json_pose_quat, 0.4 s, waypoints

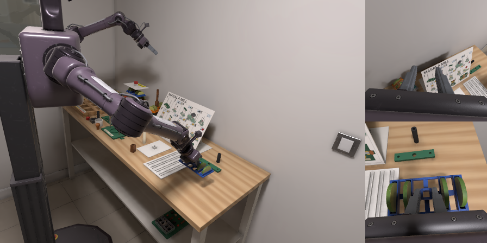R 597 -282 106, 59 16 -79, 27 -96 0, 22. L 619 365 526, 75 -23 -62, -30 -96 0, 37. Base. Camera 49 -1041 721, 47 79 -40, 88 -47 10
{"right": {"position": [0.597, -0.282, 0.106], "rotation": [0.043, -0.937, -0.128, -0.323], "gripper": 0.022}, "left": {"position": [0.619, 0.365, 0.526], "rotation": [0.066, 0.890, -0.134, 0.432], "gripper": 0.037}, "base": [0.000, 0.000, 0.000]}

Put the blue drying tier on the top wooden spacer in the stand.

{"right": {"position": [0.639, -0.169, 0.201], "rotation": [0.044, -0.937, -0.132, -0.322], "gripper": 0.017}, "left": {"rotation": [0.067, 0.889, -0.134, 0.432]}}
